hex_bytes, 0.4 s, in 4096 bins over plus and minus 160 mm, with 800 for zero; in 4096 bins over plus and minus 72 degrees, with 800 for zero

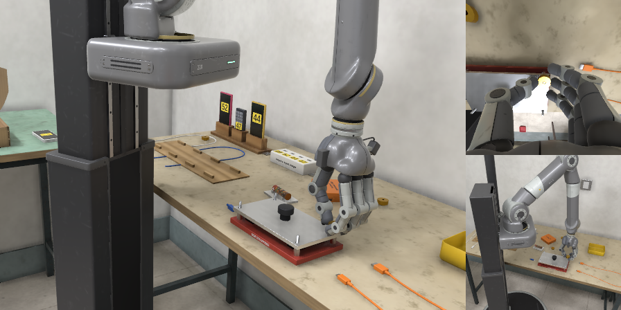R 225 392 871, 0 100 0, 56 0 -83, 22, tips 0 -22 175, 30 16 177, 0 24 179, -30 18 176. Base. Camera 458, 2 30 96, 100 -5 0

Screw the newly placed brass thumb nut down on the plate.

818804808800801D39F338008008008008008008008008008007EF7FF800800800
